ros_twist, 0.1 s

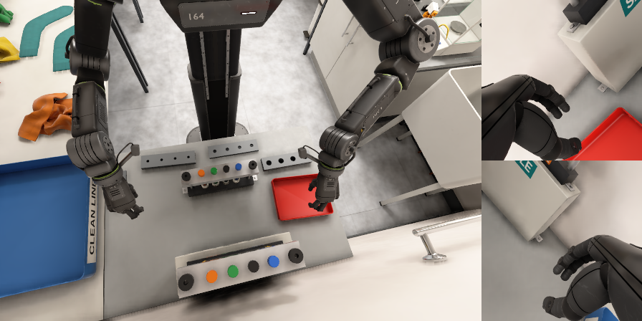R 432 -307 193, 0 0 -100, 98 18 0, 29, tips 13 18 104, 20 60 105, 6 60 105, -8 34 56, -18 33 50. L 511 204 193, 0 0 -100, -99 17 0, 34, tips 13 -16 104, 20 -63 106, 6 -63 105, -9 -34 55, -18 -33 50. Base. Camera 591 -86 829, -34 14 -93, 20 98 8

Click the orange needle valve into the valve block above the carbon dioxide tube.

finished: true
